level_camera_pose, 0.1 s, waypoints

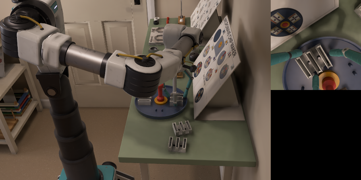R 98 786 1054, 0 100 0, -94 0 -35, 67, tips 0 -40 199, 34 20 200, -34 19 200. Base. Camera 1680, -5 57 82, 100 9 0
R524696513500600500406500465067t500500500i500500500m500500500 B500500500

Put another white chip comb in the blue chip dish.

R528683510500600500406500466072t500497500i502502500m498502500
